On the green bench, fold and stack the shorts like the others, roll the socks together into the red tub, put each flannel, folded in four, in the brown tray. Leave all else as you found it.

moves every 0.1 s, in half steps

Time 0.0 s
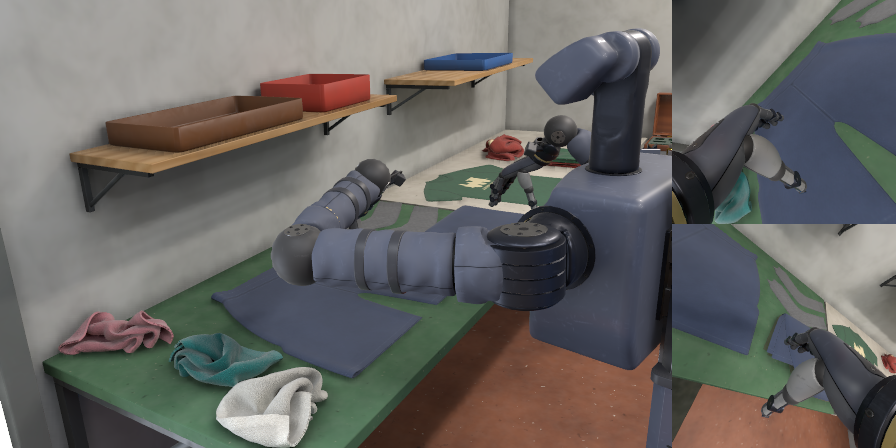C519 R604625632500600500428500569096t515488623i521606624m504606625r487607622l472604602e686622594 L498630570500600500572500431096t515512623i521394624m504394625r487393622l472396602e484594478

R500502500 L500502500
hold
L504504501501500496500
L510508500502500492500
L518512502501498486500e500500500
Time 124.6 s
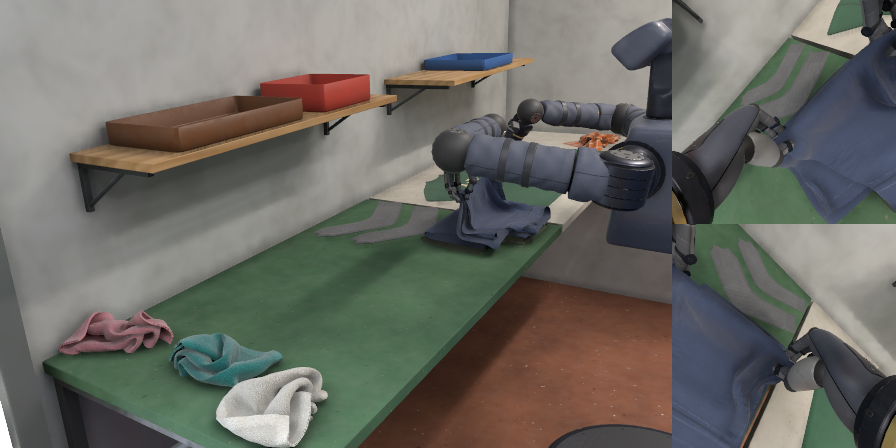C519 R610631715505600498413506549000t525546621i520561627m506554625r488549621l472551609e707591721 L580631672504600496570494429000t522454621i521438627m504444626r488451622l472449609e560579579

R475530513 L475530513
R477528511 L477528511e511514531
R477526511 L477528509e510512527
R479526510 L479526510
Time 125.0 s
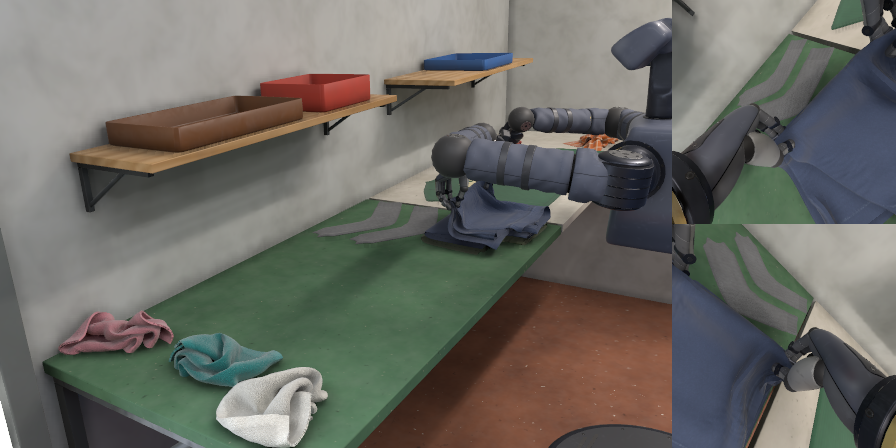C519 R605637719505600498413506549000t525546621i520561627m506554625r488549621l472551609e703593721 L574637675504600495570494429000t522454621i521438627m504444626r488451622l472449609e560581580

R480526508 L481526510
R479526510 L479526510
R481526510 L479526510
R482524508 L482524508
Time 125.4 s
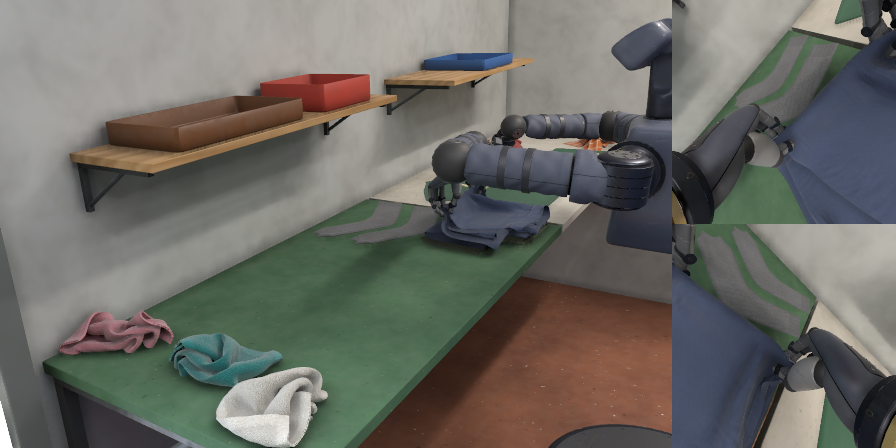C519 R600642721505600498413506549000t525546621i520561627m506554625r488549621l472551609e699596721 L570642678504600495570494429000t522454621i521438627m504444626r488451622l472449609e560585582

R484522507 L484522507
R484522507 L484524507
R484522507 L486524507
R484522507e484504498 L486522507
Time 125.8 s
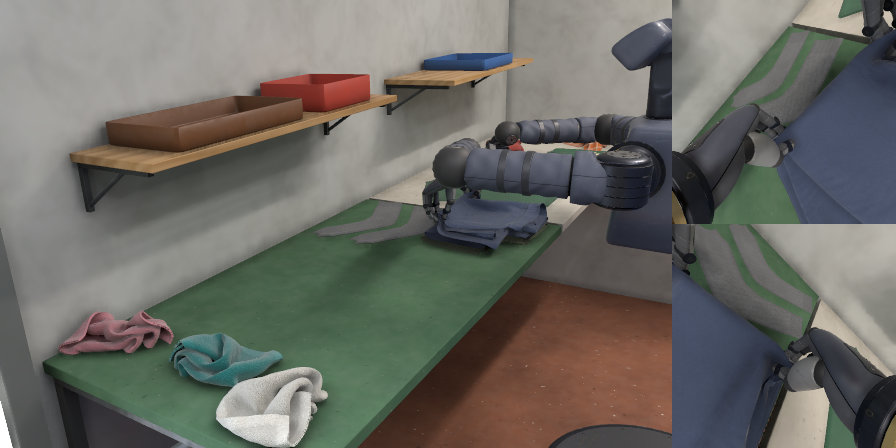C519 R597647724505600498413506549000t525546621i520561627m506554625r488549621l472551609e696598720 L566647681504600496570494429000t522454621i521438627m504444626r488451622l472449609e560588583

R485522505e488508497 L487522505
R487518505e488512497 L487522505m501515492
R493514503 L489514502
hold
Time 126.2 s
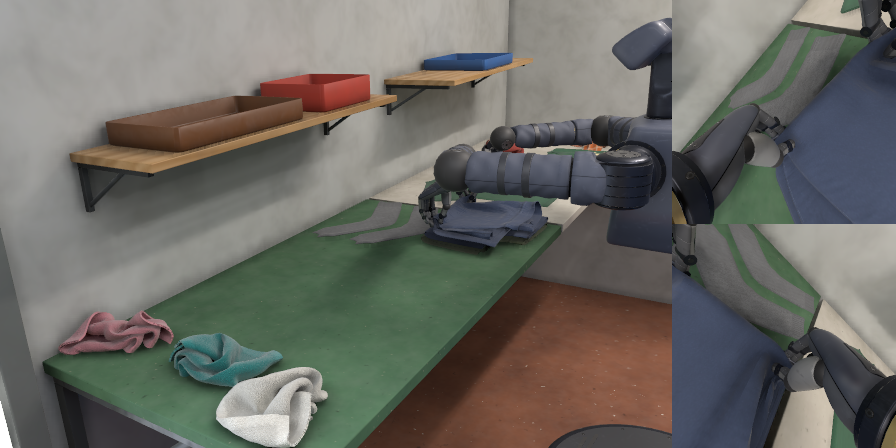C519 R594650725505600498413505548000t525546621i520561627m506554625r488549621l472551609e694599720 L564651682504600496570494429000t523454621i521438627m505444626r488451622l472449609e561590584

hold
Lt499466478
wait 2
R499498496 L499496496
R498490498m499489494 L498490498
